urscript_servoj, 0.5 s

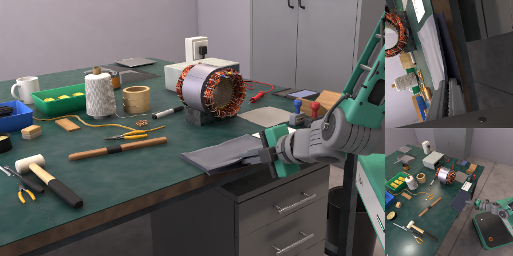R joints -13 -34 84 113 55 -19 150, 423 -187 771, 64 -64 -42, -30 30 -91, 5. Torso joints 405. Camera 382 785 1194, 17 -93 -33, -99 -16 -5
servoj([-0.2307, -0.5910, 1.4645, 1.9809, 0.9601, -0.3397, 2.6225])
rq_move(244)
set_torso([0.405])

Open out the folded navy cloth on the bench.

rq_move(255)
